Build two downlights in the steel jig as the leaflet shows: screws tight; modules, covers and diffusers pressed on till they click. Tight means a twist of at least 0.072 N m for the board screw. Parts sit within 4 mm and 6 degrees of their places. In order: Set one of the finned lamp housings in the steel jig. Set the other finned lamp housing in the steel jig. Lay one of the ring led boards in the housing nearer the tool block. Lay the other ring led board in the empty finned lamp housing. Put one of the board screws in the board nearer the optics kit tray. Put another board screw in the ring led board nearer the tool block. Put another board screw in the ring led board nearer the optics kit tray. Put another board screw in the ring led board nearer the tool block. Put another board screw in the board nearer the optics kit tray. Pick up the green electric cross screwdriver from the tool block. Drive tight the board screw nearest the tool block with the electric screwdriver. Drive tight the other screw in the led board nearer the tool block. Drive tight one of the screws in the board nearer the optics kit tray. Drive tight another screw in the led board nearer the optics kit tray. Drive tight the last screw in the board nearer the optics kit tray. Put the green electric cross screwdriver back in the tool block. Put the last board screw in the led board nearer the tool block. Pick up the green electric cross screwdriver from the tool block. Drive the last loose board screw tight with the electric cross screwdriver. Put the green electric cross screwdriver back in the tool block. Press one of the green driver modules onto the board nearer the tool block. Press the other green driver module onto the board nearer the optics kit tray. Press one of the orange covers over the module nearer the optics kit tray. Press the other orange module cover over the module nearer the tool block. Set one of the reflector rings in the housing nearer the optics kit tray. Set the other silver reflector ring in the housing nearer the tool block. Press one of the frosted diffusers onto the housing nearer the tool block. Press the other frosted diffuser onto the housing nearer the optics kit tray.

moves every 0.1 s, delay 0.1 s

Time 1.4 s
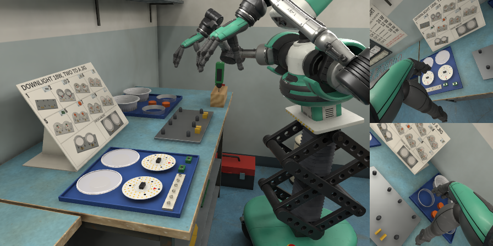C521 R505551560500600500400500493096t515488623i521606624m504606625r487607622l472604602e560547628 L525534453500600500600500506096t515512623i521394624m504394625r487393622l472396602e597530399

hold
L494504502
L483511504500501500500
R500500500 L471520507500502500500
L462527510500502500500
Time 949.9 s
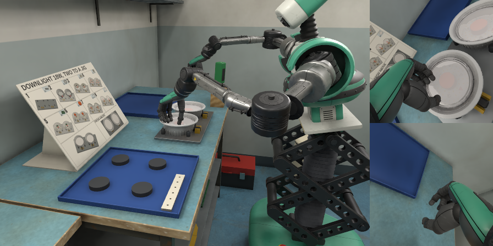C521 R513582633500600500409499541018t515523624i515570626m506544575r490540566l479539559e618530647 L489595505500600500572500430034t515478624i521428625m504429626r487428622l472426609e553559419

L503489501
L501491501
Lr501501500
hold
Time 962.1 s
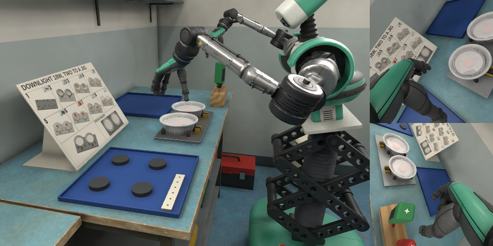C521 R538547615499600501416500445044t515506624i515587626m506544575r490540566l479539559e632530648 L489561477500600500572500430096t515512623i521394624m504394625r488393622l472397603e564546407

R516497489500481499500
R514498489500483499500
R511501491500486500500
R508504493500490500500
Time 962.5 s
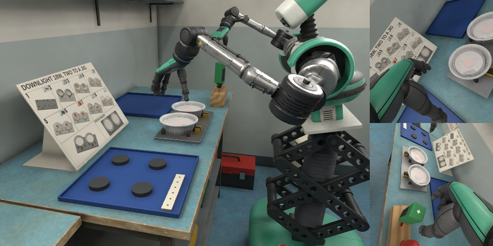C521 R543546610499600500431500427044t515506624i515587626m506544575r490540566l479539559e633531648 L489561477500600500572500430096t515512623i521394624m504394625r488393622l472397603e564546407

R505504497
R502502499500498499500
hold
hold
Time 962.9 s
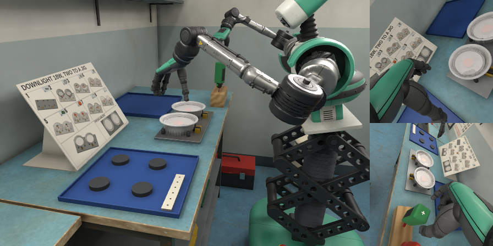C521 R546548609500600501439500421044t515506624i515587626m506544575r490540566l479539559e633531648 L489561477500600500572500430096t515512623i521394624m504394625r488393622l472397603e563546408

hold
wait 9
R501506500500501500500t500504500i500498500
R500513500t500506500i500497500
R500516501500501500500i500497500
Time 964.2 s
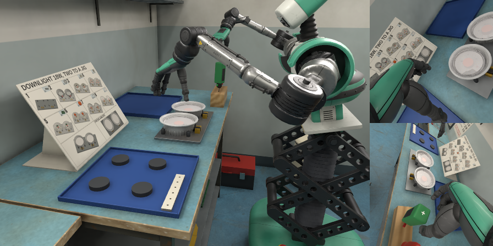C521 R546549609500600500438500421044t515507624i515587626m506544575r490540566l479539559e633532648 L489561477500600500572500430096t515512623i521394624m504394625r488393622l472397603e564546407

R500516501499502500500i500496500
R501515500i500498500
R500512500500501500500t501510499i501490499m500500498r500501498l500500499
R500507500t501500500i500498500m500500499r500501500l500500501
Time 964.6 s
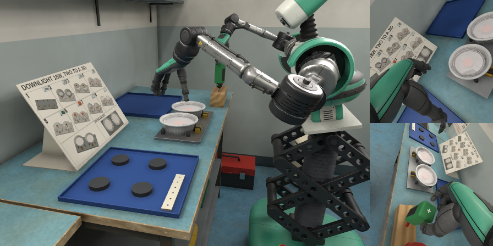C521 R546555609500600500437500423036t515512624i515583626m506544575r490540566l479539559e635534648 L489561477500600500572500430096t515512623i521394624m504394625r488393622l472397603e564546407

Rt501511499i501488499m500500498r500500499l500500499
Rt500495500i500504500m500500501r500500501l500500501
hold
Ri499508500
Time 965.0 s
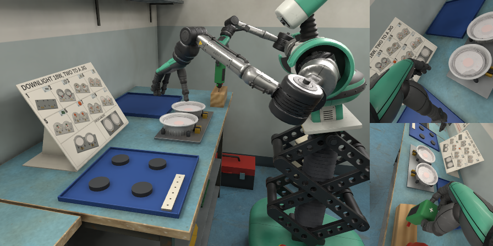C521 R546557609500600500436500423026t516519624i516575625m506544573r490540565l478539559e636534648 L489561477500600500572500430096t515512623i521394624m504394625r488393622l472397603e564546407

Ri500503500
Rt500506500i500495500
Ri500495500
Ri500495500
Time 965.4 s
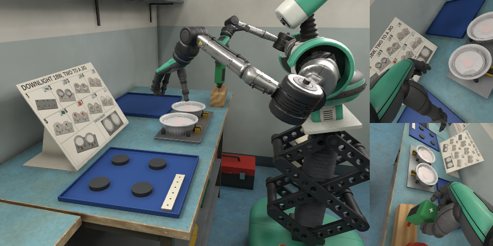C521 R546557609500600500436500423035t515512624i515582625m506544574r490541566l478539560e636534648 L489561477500600500572500430096t515512623i521394624m504394625r488393622l472397603e564546407

Rt500504500i500495500
Rt500503500
Rt500503500i500496500
Rt499500500i500499500
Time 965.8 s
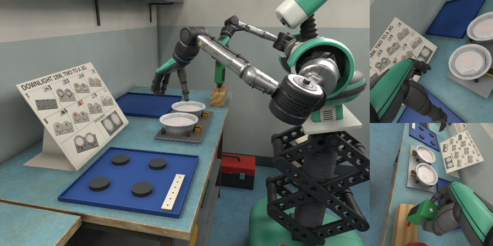C521 R546557609500600500436500423025t515519624i515574625m506544574r490541566l478539560e636534648 L489561477500600500572500430096t515512623i521394624m504394625r488393622l472397603e564546407

Rt500504499i500495499m500500499r500500499l501500499
Rt501509498i501491498m500500497r500500497l501500497
Rt501511498i501489498
Rt501511498i501489498m500500497r500500497
Rm500500497r500500497l501500498
Rm500500497l501500498
Rm500500497r500500497l500500498
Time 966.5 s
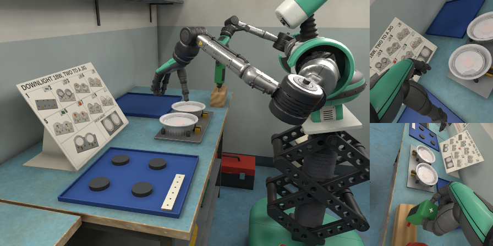C521 R546557609500600500437500423023t515520624i515573625m507544570r490540562l479539557e636534648 L489561477500600500572500430096t515512623i521394624m504394625r488393622l472397603e564546407

Rm500500497r500500497l500500498
hold
Rm500500497r500501497l500501498
R500500500500504500500
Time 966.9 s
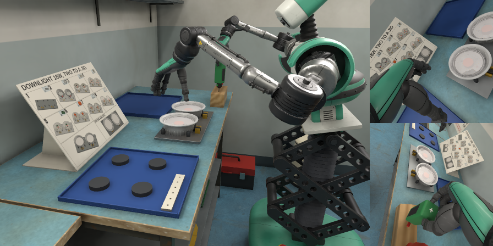C521 R546557609500600500437500423023t515520624i515573625m507544567r491540559l479539554e636534648 L489561477500600500572500430096t515512623i521394624m504394625r488393622l472397603e564546407

R500500501500509500500m500500497l500501498
R501499501500513500500
R501499500500517500500m500501498r499501499l500501499
R500500500500519501500
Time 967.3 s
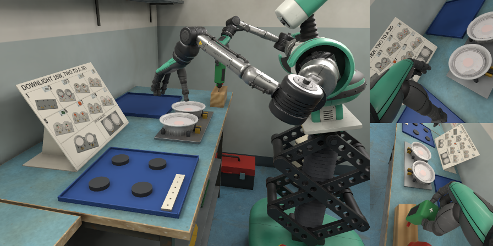C521 R546557609500600500428500430023t515520624i515573625m507544564r491541557l479541552e638535648 L489561477500600500572500430096t515512623i521394624m504394625r488393622l472397603e564546407

R500500500500519500500
R501499500500519500500
R501499500500519500500
R500500500500519500500
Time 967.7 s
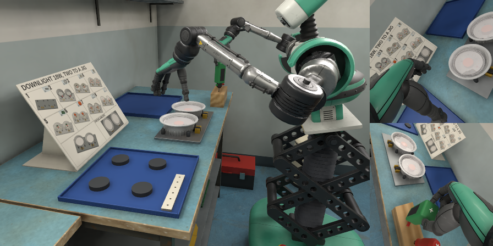C521 R546557609500600500412500452023t515520624i515573625m507545563r490542556l478541551e641536648 L489561477500600500572500431096t515512623i521394624m504394625r488393622l472397603e564546407

R500500500500519500500
R501499500500519500500
R501499500500519500500
R500500500500519500500
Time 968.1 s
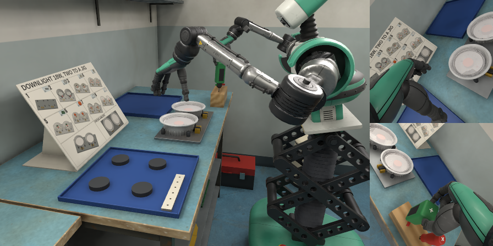C521 R546557609500600500403500475023t515520624i515573625m507545563r490542556l478541551e642537648 L489561477500600500572500430096t515512623i521394624m504394625r488393622l472397603e564546407

R500499499500519500500
R501499499500518500500
R501499500500518500500
R500499500500515499500
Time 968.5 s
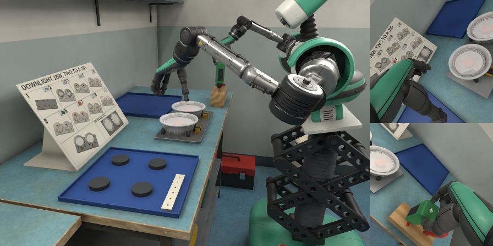C521 R546557609499600500400499506023t515520624i515573625m507545563r490542556l478541551e641536648 L489561477500600500572500430096t515512623i521394624m504394625r488393622l472397603e563546408

R500499499500512499500
R501499499500507500500
R501499500
hold
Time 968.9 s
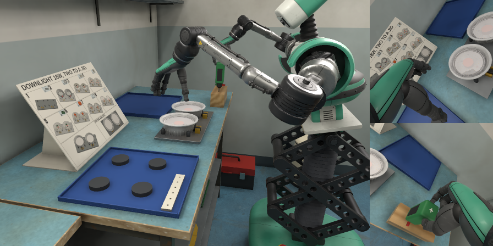C521 R546557609500600500403500523023t515520624i515573625m507545563r490542556l478541551e639535648 L489561477500600500572500430096t515512623i521394624m504394625r488393622l472397603e563546408

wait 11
Rt500508499i501492499r500501500
Rt500502500i500498500
Rt500499500i500501500r500499500
Rt500499500i500501500r500499500
Rt500498500i500502500
Rt500497500i500502500
Rt500494500i500506500m500499502r500500502l500499501
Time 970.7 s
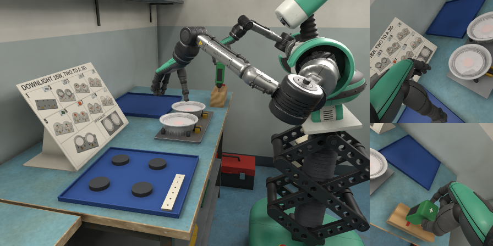C521 R546557609499600500403500523027t515518624i515575625m507545563r490541556l478541551e639535648 L489561477500600500572500430096t515512623i521394624m504394625r488393622l472397603e564546407

Rt500488500i500512500m500499506r500499504
Rt500484500i500516500m500500507l500498505
Rt500486500i500513500m500500506r500499506l501499504
Rm500500506
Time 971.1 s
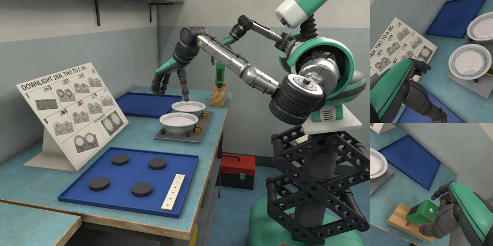C521 R546557609499600500403500523047t515505624i515589625m507544569r490540560l478540554e639535648 L489561477500600500572500430096t515512623i521394624m504394625r488393622l472397603e564546407

Ri500503500r500500504l501500502
Rr500500502l500500502
Rr500500502
Rm500500501l500500502
R500500500
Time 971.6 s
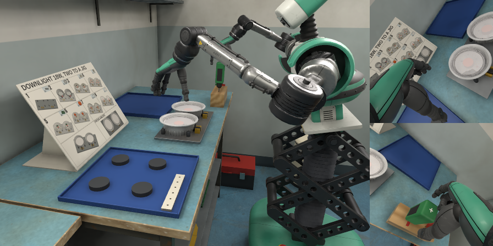C521 R546557609500600500403500523055t515499624i515594625m507544573r490540565l478539558e639535648 L489561477500600500572500430096t515512623i521394624m504394625r488393622l472397603e564546407

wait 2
R500499499
R500497499
R501496500
hold
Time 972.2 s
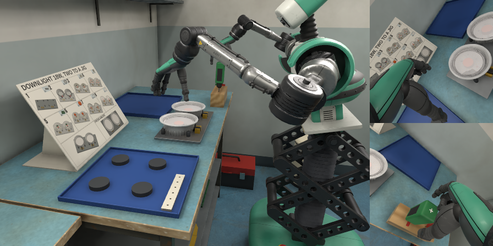C521 R546557609500600500403500523055t515499624i515594625m507544574r490540566l478539559e638535648 L489561477500600500572500430096t515512623i521394624m504394625r488393622l472397603e564546407

R500499500
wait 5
R501498500
R501489500t500495500i500506500
R499478500t500490499i501510499
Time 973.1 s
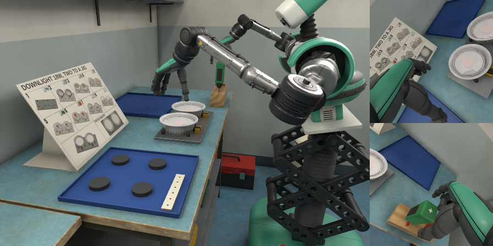C521 R546556609500600500403500523055t515499624i515594625m507544574r490540566l478539559e638535648 L489561477500600500572500430096t515512623i521394624m504394625r488393622l472397603e564546407

R493471503
R486470507
R477477512t500499500
R471485515
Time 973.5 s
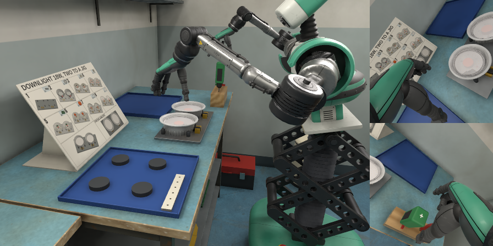C521 R543546610500600500403500523070t515489623i515604624m507544574r490540566l478539559e633531648 L489561477500600500572500431096t515512623i521394624m504394625r488393622l472397603e564546407

R469490516
R471491514
R476492512
R481494510e488493497
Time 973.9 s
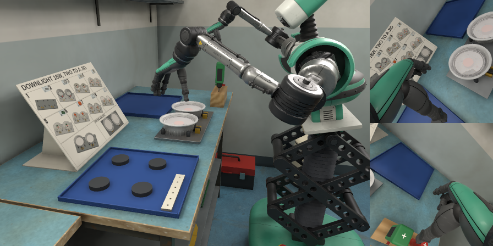C521 R531540616500600500403500523069t515490623i515604624m507544574r490540566l478539559e623527647 L489561477500600500572500430096t515512623i521394624m504394625r488393622l472397603e564546407

R489496506e495494498
R497498502
hold
hold
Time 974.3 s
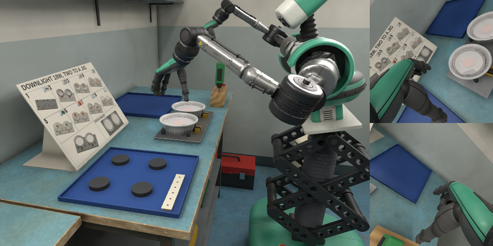C521 R525539619500600500403500523069t515490623i515604624m507544574r490540566l478539559e620525646 L489561477500600500572500431096t515512623i521394624m504394625r488393622l472397603e563546408

hold
hold
hold
L500500500
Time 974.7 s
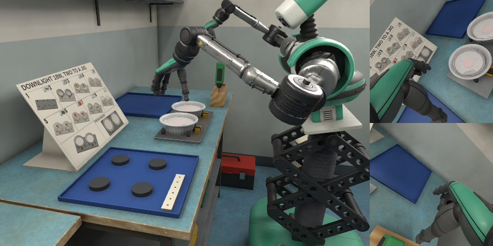C521 R525539619499600500403500523069t515490623i515604624m507544574r490540566l478539559e620525646 L489561477500600500572500431096t515512623i521394624m504394625r488393622l472397603e563546408

hold
hold
hold
hold
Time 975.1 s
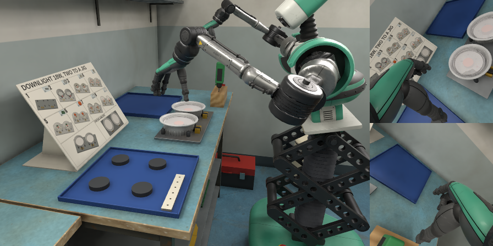C521 R525539619499600500403500523069t515490623i515604624m507544574r490540566l478539559e620525646 L489561477500600500572500430096t515512623i521394624m504394625r488393622l472397603e563546408

hold
hold
hold
hold
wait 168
done
